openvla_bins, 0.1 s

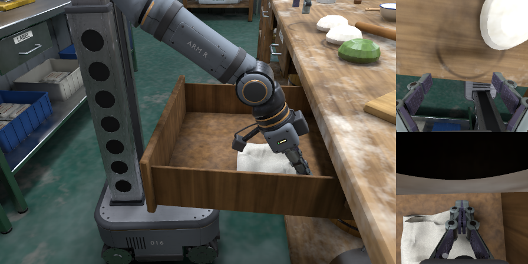R 221 87 621, 53 76 38, -17 53 -83, 0. L 361 -429 1065, 2 84 54, 1 54 -84, 106. Camera 1079, -3 -84 -54

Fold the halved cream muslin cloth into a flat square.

128 128 127 128 129 129 0 128 128 128 128 128 128 255
